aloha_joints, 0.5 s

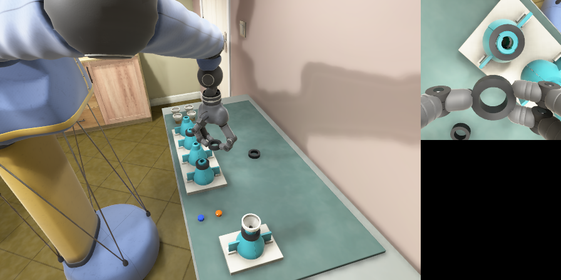R joints 104 47 -117 120 -71 -1 26, 648 -258 146, 1 0 -100, -71 71 -1, 38, tips 0 -30 159, 15 31 160, -15 30 160. Torso joints 762. Base. Camera 551 -953 668, 9 81 -58, 99 -16 -6
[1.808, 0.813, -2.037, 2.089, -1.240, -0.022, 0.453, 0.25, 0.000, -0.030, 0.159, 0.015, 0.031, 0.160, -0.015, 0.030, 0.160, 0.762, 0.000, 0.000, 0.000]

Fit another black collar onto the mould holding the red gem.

[1.763, 0.718, -2.000, 2.214, -1.243, -0.072, 0.668, 0.15, 0.000, -0.020, 0.155, 0.015, 0.022, 0.157, -0.015, 0.022, 0.157, 0.762, 0.000, 0.000, 0.000]
